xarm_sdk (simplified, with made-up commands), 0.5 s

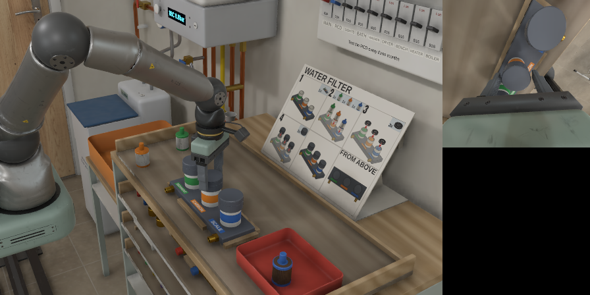R 446 -216 104, 0 0 -100, -84 -55 0, 68. Camera -64 -1145 752, 44 76 -47, 86 -50 0
arm.set_servo_cartesian([445.5, -216.1, 103.6, -179.8, 0.0, -56.9])
arm.set_gripper_position(523)

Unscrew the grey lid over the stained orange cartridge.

arm.set_servo_cartesian([445.6, -216.0, 102.6, -179.8, 0.0, -88.5])
